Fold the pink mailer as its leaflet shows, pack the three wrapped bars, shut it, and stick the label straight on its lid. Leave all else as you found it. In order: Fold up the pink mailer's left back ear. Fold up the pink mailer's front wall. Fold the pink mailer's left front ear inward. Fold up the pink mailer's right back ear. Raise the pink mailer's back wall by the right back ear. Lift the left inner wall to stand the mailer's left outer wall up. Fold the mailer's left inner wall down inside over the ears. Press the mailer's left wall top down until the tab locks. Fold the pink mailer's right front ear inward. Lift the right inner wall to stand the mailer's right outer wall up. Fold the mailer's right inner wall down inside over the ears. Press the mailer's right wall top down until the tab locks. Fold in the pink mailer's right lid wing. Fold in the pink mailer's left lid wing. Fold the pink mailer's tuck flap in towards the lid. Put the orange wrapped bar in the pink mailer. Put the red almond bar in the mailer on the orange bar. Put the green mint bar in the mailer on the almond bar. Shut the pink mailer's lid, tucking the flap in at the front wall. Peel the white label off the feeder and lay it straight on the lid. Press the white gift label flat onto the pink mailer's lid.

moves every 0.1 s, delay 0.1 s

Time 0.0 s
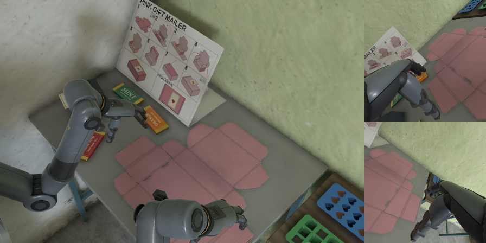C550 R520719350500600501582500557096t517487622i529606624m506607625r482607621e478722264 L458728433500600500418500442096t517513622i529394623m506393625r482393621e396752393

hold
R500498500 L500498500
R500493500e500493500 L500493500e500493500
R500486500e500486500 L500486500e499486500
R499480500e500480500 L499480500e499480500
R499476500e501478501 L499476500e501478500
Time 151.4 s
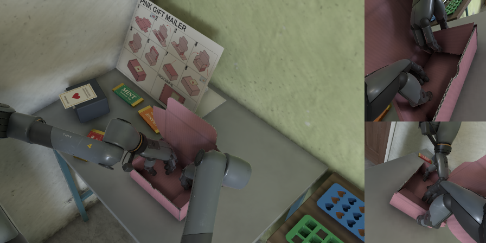C550 R510746392499600501430499572039t517519624i526573624m506576624r485572621e496705296 L484754414500600499404499473026t516475623i525433624m506432624r485430621e372705422

R504503500t501509498i500494499m500496499r500498500
R504503500t501510498i500494499m500496499
R503503500t501510498i500493499r500499500
R503503500t500510499i499493499m500497500r500498500
R503502500t501510499i499493499m500497500
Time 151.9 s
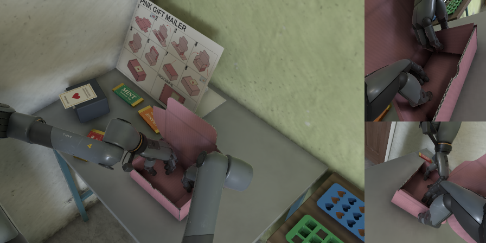C550 R511747391499600501430499572028t517525622i525568624m506571624r485570621e496705296 L484754414500600499404499473026t516475623i525433624m506432624r485430621e372705422

R503502500t501510498i500493499m500497500
R503503500t501511497i499492498m500496499r500498500
R503503500t501511497i499491498m500496499
R503503500t501511498i499491498m500496500r500498500
R503503500t501512497i499490497r500498500
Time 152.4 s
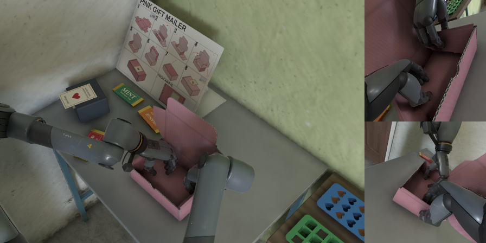C550 R512747391499600501430499572017t517532622i525565624m506567623r486567621e496705295 L484754414500600499404499473026t516475623i525433624m506432624r485430621e372705422

R503504500t501513497i499488497m500496500r500498499
R503505500t501514496i499487496m500494498r500497499
Rt501515496i499486496
R503506501t502516495i499485495m500493498
R503508501t502517494i499484495m500493498
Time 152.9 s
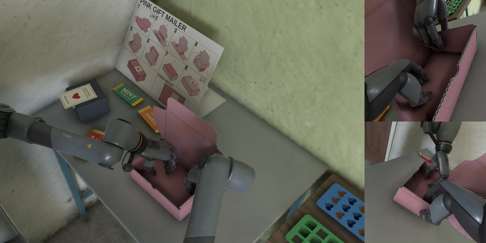C550 R512747390499600501430499572014t516534622i525564624m506565624r486565620e496705295 L484754414500600499404500473026t516475623i525433624m506432624r485430621e372705422

R503509501t502518494i499483495m500492498
R503512500
R503515500
R503516500499500500500 L496520500
R503516500t503519493i499486495m500495498r500499500
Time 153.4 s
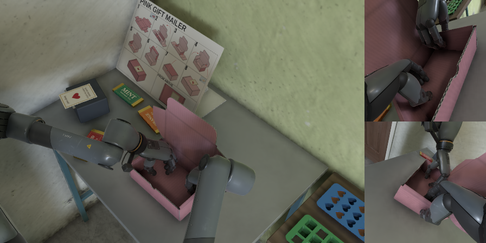C550 R512749390499600501430499572008t516535622i525559623m506561623r486564620e496705295 L484754414500600499404500473025t516474623i525433624m506432624r485430621e372705422

R503515501
hold
hold
hold
hold
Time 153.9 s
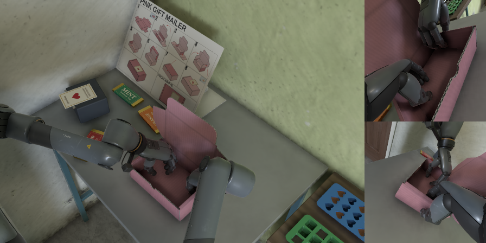C550 R513750390500600501431499572004t516537621i524557623m506559622r486563620e496705295 L484754414500600499404500473025t516474623i525433624m506432624r485430621e371705422

hold
L497503499
L498485499
R501509501 L502462500t500502501i500499500m500498501
L503445496501500501500i500498500
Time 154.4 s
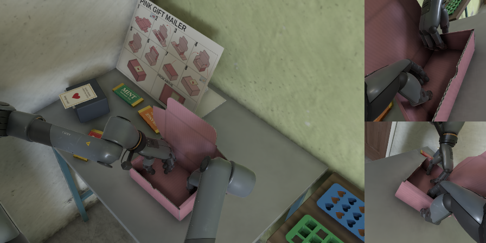C550 R513751390499600501430499572004t517537621i524557623m506559622r486563620e496706295 L483746414497600499404497473025t517474623i525432625m506432624r485430621e372703424

L502457487501498499500
L502482489t500501500
Rt502517494m500496499r500499500
L501502501
hold
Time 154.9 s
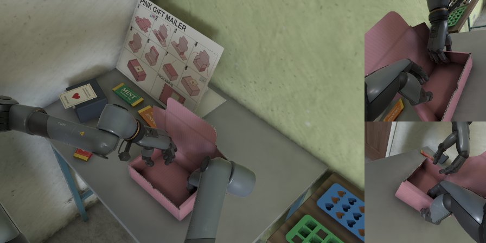C550 R513751390499600501430499572004t516537621i524557623m506559622r486563620e496706295 L483735410498600500404498471029t517476623i526431625m506430625r485430621e374701425

R501501501 L501501501
hold
Rt502518494i499487496m500494498r500499500
hold
hold
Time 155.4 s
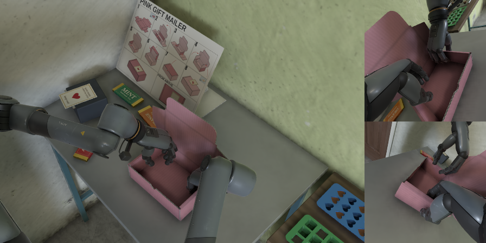C550 R513751390499600500430499572004t516538622i524557624m506559623r486562620e496705295 L484735410498600500404498471029t517476623i526431625m506430625r485430621e374701425

Rt502519493i499486494m500493497r500499500 L509487460503489493500
L518477423506478488500
L524482417506474488500
L525497436504477492500
L517511462502485496500e533508469
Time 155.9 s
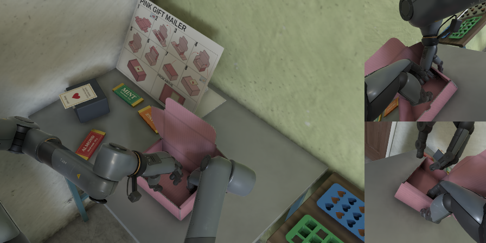C550 R513751390499600501430499572004t515537622i524557624m506559623r486561620e496705295 L492729384511599508418514445029t517476623i526431625m506430625r485430621e388710413

L508517484501493499500e513503486
L502513496
hold
L500502500499500500500
L500501500
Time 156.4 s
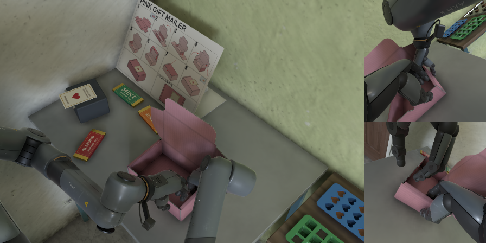C550 R513751390499600500430499572004t515537622i524557624m506558623r486561620e496705295 L495734376512599510424516437029t517476623i526431625m506430625r485430621e397712404

R500503500 L501501501
R500505500 L503505501500498500500
R500508500 L505508501500497500500
L504508500500498500500
L502506501
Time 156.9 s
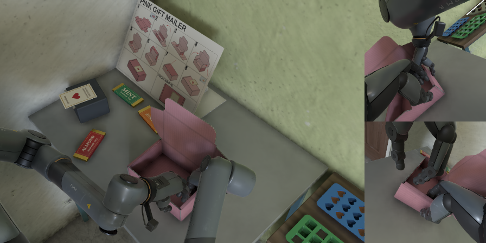C550 R513751390499600501430499572004t515537622i524556623m506558623r486561620e496705295 L496736376512599510426516435029t517476623i526431625m506430625r485430621e398713403

L501504501
hold
L501501501
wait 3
L501501501
L502502502
hold
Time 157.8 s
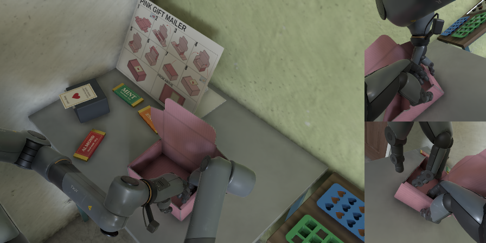C550 R513751390499600501430499572004t515537622i524556623m506558623r486561620e496705295 L496737377512599510426516435029t517476623i526431625m506430625r485430621e397713403

hold
Rt504520492i499488495m500492496r500499500
hold
L501502501
L501505501
L501507501
L500509501
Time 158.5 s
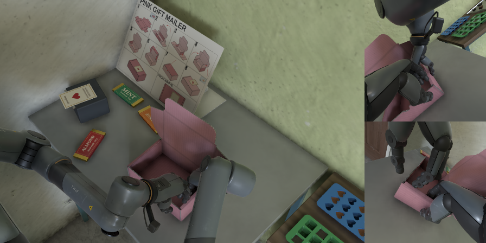C550 R513751390500600501430499572003t516537622i524556623m506558622r486561620e496705295 L497738377512599511426516435029t517476623i526431624m506430625r485430621e397713403

L500512501
L500514501
L500517501i500499501
Rr500498500 L501519501
L501520501
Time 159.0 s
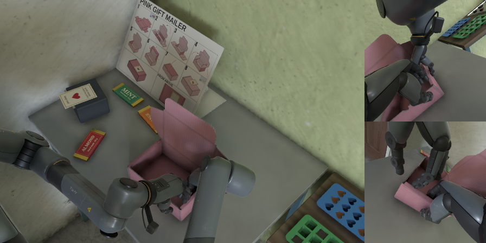C550 R513751390500600501430499572004t515537622i524556623m506558622r486561620e496705295 L497738377515598511427519435029t517476623i526431624m506430625r485430621e396713403

L500521501
Rt504520493r500497499 L500521501
Li500498502
hold
hold
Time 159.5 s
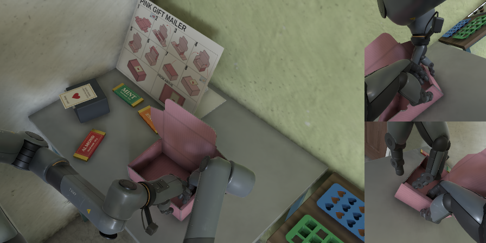C550 R513751390500600501431500572004t515537622i524556624m506558622r486560620e496705295 L497739377516598512427520435029t517476623i526431624m506430625r485430621e396714403

hold
hold
Li500497502
L500517502
L499507502
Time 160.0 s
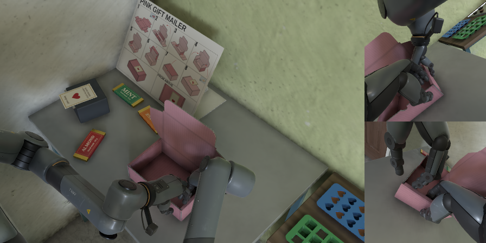C550 R513751390500600501431500572004t515537623i524556623m506558622r486560620e496705295 L497739377517598512427520435029t517476623i526431625m506430625r485430621e396714403

L499497502
L501486501498500507500
Rt505520492i499489496m500493497 L501479501498500507500
L500486500i500502499
hold
